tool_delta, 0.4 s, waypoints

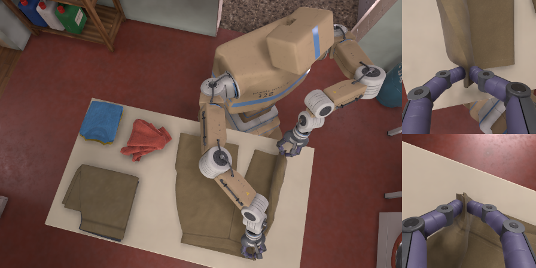R 210 1187 -169, 7 79 -61, -99 0 -11, 2, tips 0 -15 145, 0 4 145. L 359 1127 239, -14 94 -31, -92 0 40, 0, tips 0 6 144, 0 -11 146. Base. Camera 1263, 0 96 27, 100 0 0

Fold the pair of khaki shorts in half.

R510471508500500500498t500527485i500463472 L500500500500500500499t500474483i500540472 B482479500
